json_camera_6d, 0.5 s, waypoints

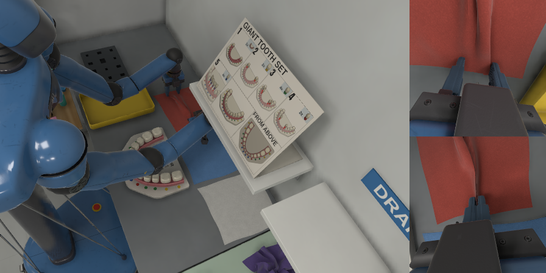R -50 -64 1557, -32 3 95, 91 -27 31, 4. L -157 -218 1658, -11 58 81, -91 26 -31, 46. Base. Camera 1252, 10 -57 -81
{"right": {"position": [-0.050, -0.064, 1.557], "rotation": [-0.266, -0.962, -0.063, 0.910, -0.272, 0.311], "gripper": 0.004}, "left": {"position": [-0.157, -0.218, 1.658], "rotation": [0.393, 0.775, -0.495, -0.912, 0.262, -0.314], "gripper": 0.046}, "base": [0.000, 0.000, 0.000]}

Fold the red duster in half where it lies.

{"right": {"position": [-0.049, -0.062, 1.559], "rotation": [-0.267, -0.962, -0.058, 0.911, -0.271, 0.312], "gripper": 0.006}, "left": {"position": [-0.149, -0.230, 1.646], "rotation": [0.394, 0.773, -0.498, -0.912, 0.262, -0.314], "gripper": 0.051}, "base": [0.000, 0.000, 0.000]}
